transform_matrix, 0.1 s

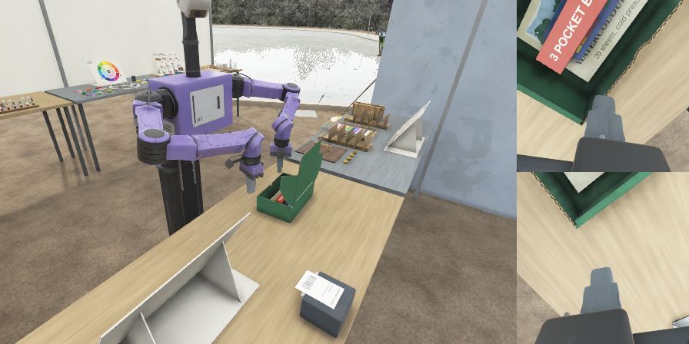R 442 -107 917, 0 0 -100, 94 -35 0, 0. L 425 137 899, 2 -3 -100, -87 -49 0, 0. Base. Camera 995 -863 1514, -50 72 -48, 82 58 3
right matrix: 0.347 0.938 0.000 0.442 0.938 -0.347 0.005 -0.107 0.005 -0.001 -1.000 0.917; gripper: 0.000
left matrix: 0.493 -0.870 0.017 0.425 -0.869 -0.493 -0.026 0.137 0.031 -0.001 -1.000 0.899; gripper: 0.000
base: 0.000 0.000 0.000

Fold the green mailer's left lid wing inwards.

right matrix: 0.347 0.938 0.001 0.442 0.938 -0.347 0.003 -0.106 0.003 -0.001 -1.000 0.917
left matrix: 0.485 -0.870 0.094 0.442 -0.855 -0.494 -0.159 0.198 0.184 -0.003 -0.983 0.914
